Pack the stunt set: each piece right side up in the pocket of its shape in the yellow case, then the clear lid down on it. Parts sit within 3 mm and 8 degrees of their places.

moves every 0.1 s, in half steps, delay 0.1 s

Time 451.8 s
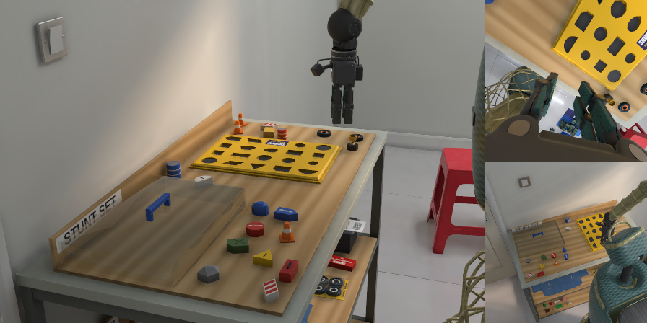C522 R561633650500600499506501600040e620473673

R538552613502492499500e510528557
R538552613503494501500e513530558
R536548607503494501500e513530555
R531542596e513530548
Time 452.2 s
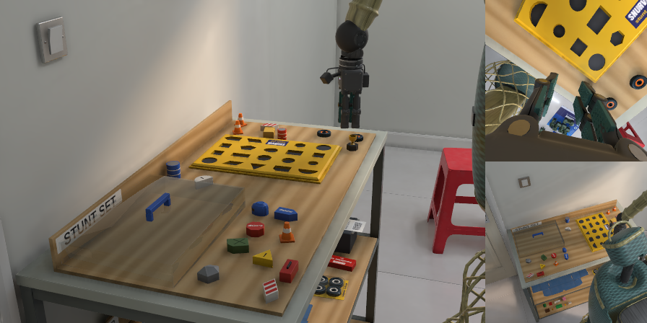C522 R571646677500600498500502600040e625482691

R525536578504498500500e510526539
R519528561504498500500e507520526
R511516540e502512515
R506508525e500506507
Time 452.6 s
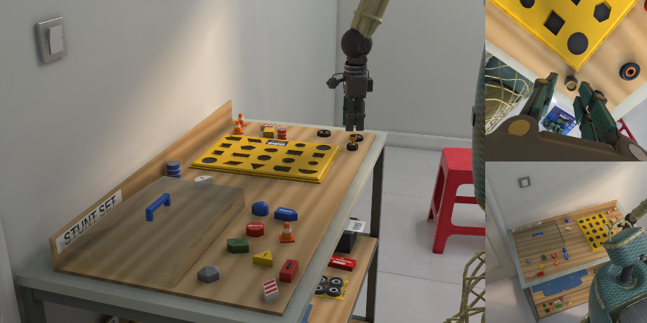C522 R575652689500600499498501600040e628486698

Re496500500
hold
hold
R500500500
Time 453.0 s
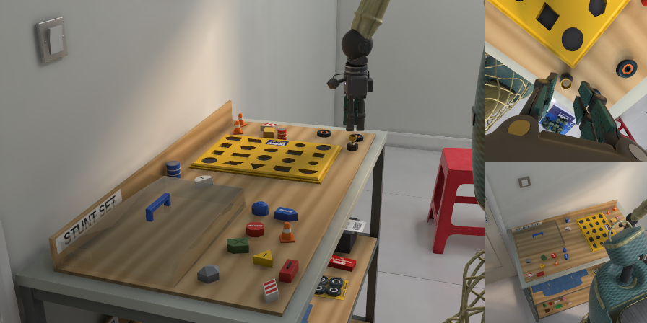C522 R576653691500600500498500600040e628487700

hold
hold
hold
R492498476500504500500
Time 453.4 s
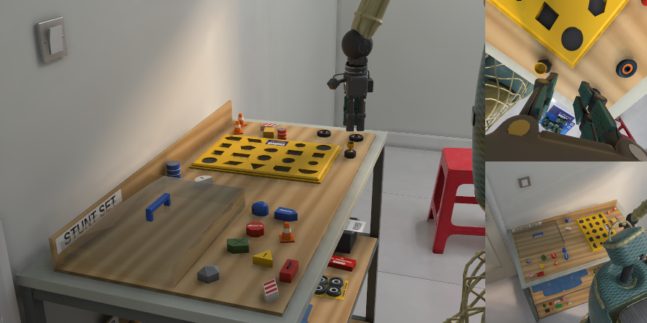C522 R576653692500600500499500600040e628487699

R487498456500512500500
R484500444500516500500
R484500444500518500500
R489500455500514500500
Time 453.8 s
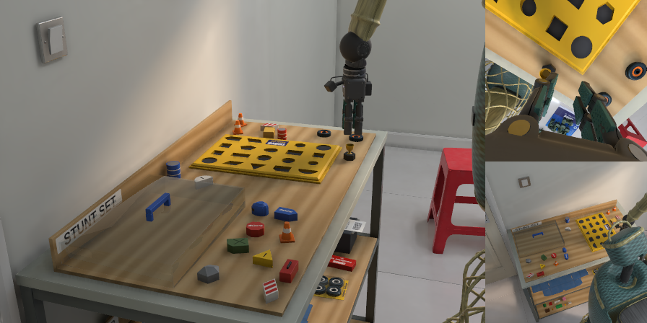C522 R573653682500600500507500600040e620485692

R493500469499510498500
R497500483
hold
hold
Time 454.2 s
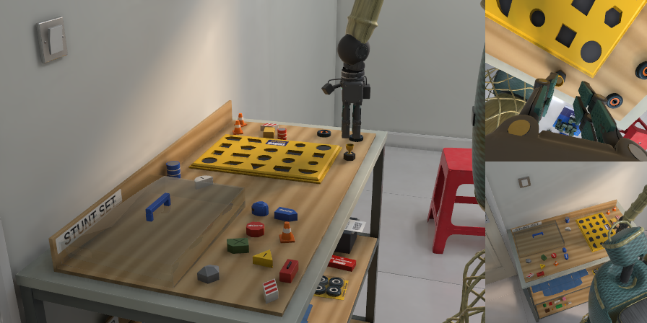C522 R572653677501600500514500599040e614483685

R494496483498496501500
R490496469499494503500
R494496475501496502500
hold
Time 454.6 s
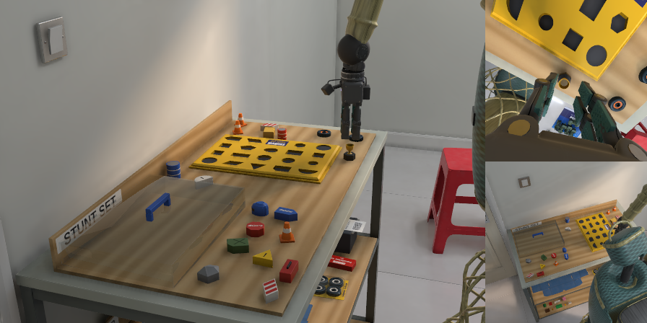C522 R570653673500600500511500599040e612482683

hold
hold
R500520500500496500500
R499540498
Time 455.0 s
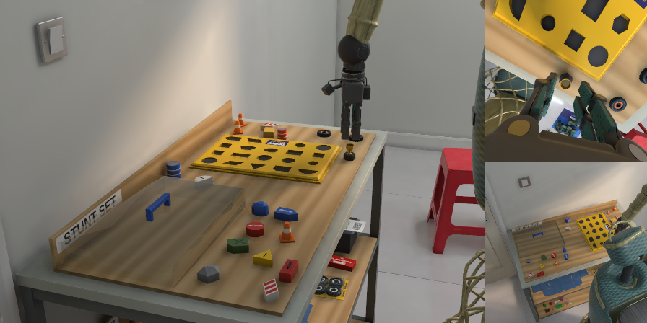C522 R571654673500600500510500600040e610483681

R499558498499498498500
R500562500
R502550499
R501530497501500502480
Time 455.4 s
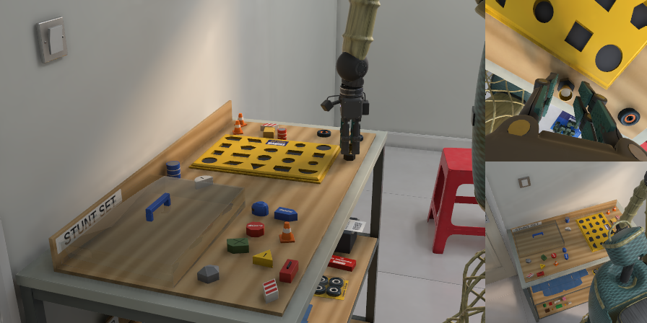C522 R570666673501600499509501600040e595490677

R499512498
hold
hold
hold
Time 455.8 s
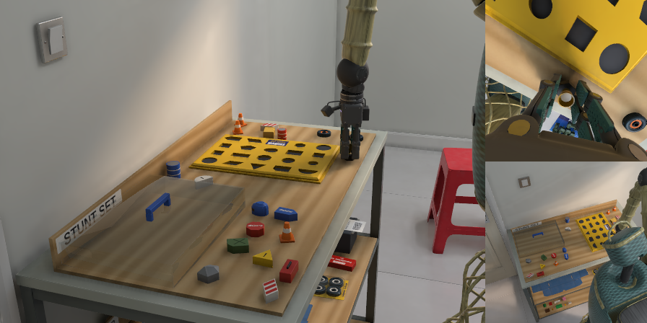C522 R570668673500600500509500600029e592491675

hold
hold
hold
R497476502500498500500e543486532
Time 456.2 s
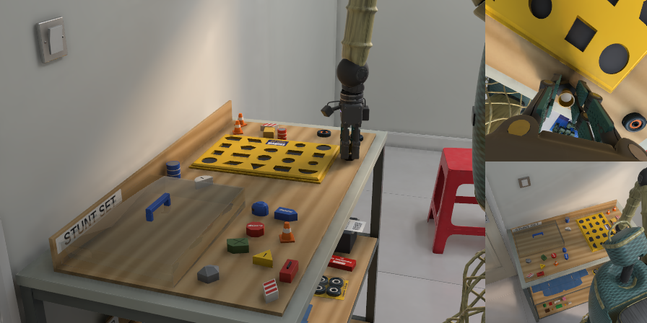C522 R570668673500600500509500600029e591491675

R488452507500494500500e582476555
R460442527500490500500e597488583
R428450547500484500500
R405472559500480500500
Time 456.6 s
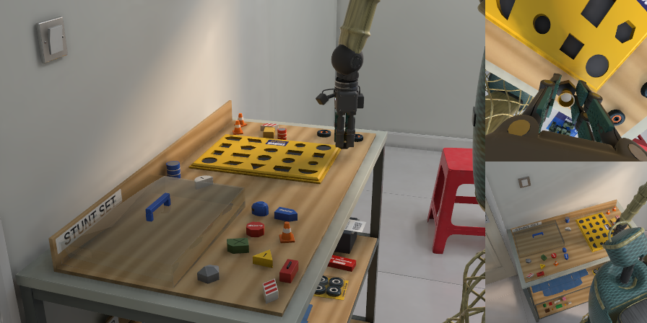C522 R562657678500600500501500600029e609489690

R400492562500478500500
R408502557500480500500e500558564
R419508548501484502500e490554549
R439516538501490502500
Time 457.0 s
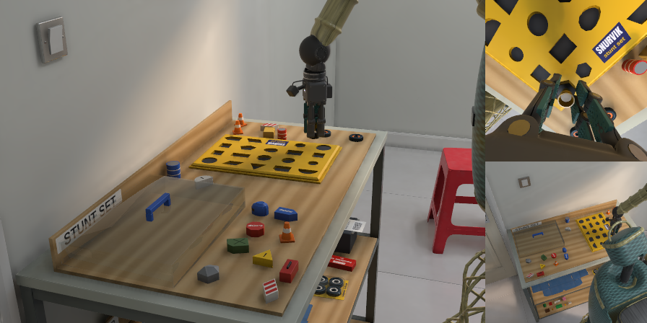C522 R544656689501600499488501599029e612498703

R458524526501494502500
R477524512
R494518501501498502500
R501508497
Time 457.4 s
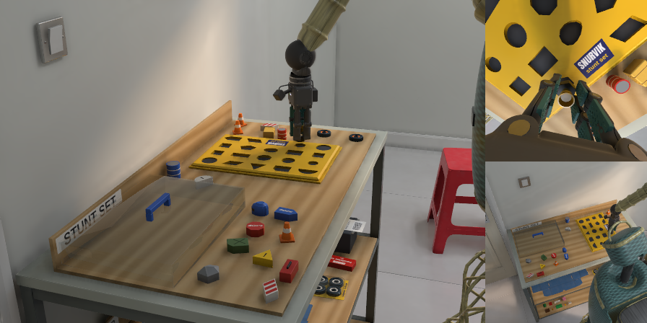C522 R537661694500600500484500599029e607507707

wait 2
R500500500
hold
R501504497
R501510497
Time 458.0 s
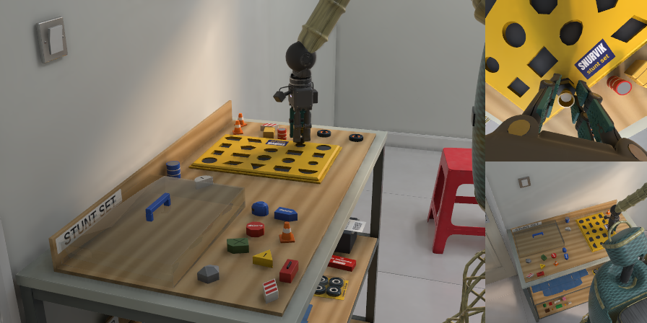C522 R537662694500600500483500599029e607507707

R499510498
R500508500
R500508500
R501508497
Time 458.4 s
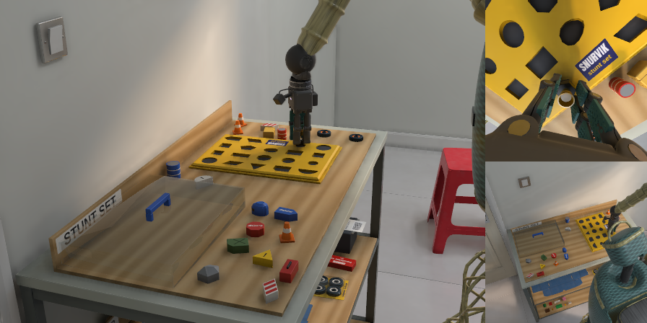C522 R537664694500600500484500599029e605508707

R499508498
R499508498
R500508500
R502508499
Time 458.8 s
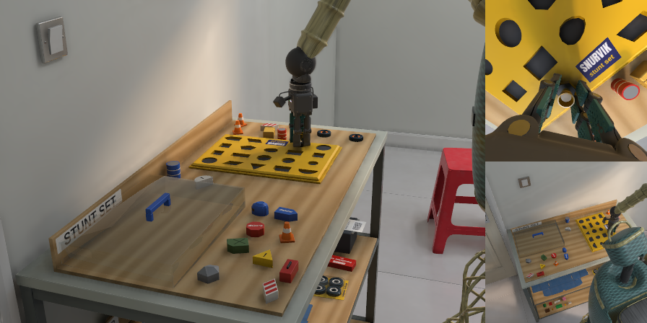C522 R537666694500600500484500599029e603509706

hold
hold
R500500500
hold
